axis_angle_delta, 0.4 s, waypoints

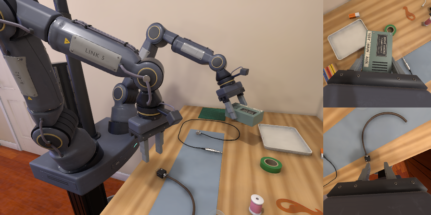R 391 -168 129, -6 3 -100, -39 -92 0, 40. L 622 182 136, 46 -23 -86, -56 -82 -8, 71. Base. Camera 580 -518 413, -37 86 -35, 92 38 -5

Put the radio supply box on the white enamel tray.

right position: 0.0 0.0 0.0
left position: 9.5 4.6 -1.9; rotation: -0.15 -0.04 0.99 18.4; gripper: 6.1
